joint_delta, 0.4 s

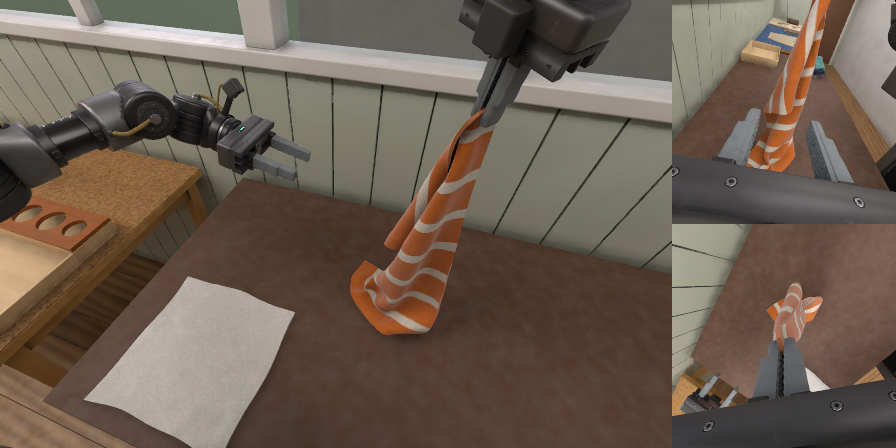R joints 151 12 -115 101 -67 43 51, 474 -102 472, 23 0 -97, -77 -61 -18, 3. L joints 85 45 -85 83 -33 60 -119, 568 148 312, -20 -96 -21, -98 21 0, 49. Torso joints 730. Base. Head 9 46. Camera 130 12 627, 69 10 -72, 15 -99 0

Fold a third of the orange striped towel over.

R539450448525478429463501 L501500501500500500501500 T499
